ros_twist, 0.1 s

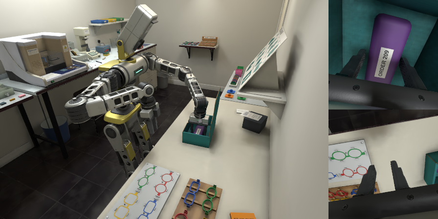R 327 -287 182, 14 0 -99, 0 100 0, 30. L 499 -19 20, 0 0 -100, -100 -1 0, 69. Base. Camera 683 -1018 736, -33 81 -48, 93 37 -2

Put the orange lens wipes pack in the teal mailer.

right_twist: {linear: {x: 0.000, y: 0.000, z: 0.000}, angular: {x: 0.00, y: 0.00, z: 0.00}}
right_gripper: {position: 0.030}
left_twist: {linear: {x: 0.000, y: -0.001, z: 0.165}, angular: {x: 0.00, y: 0.00, z: 0.00}}
left_gripper: {position: 0.069}
cmd_vel: {linear: {x: 0.000, y: 0.000}, angular: {z: 0.00}}
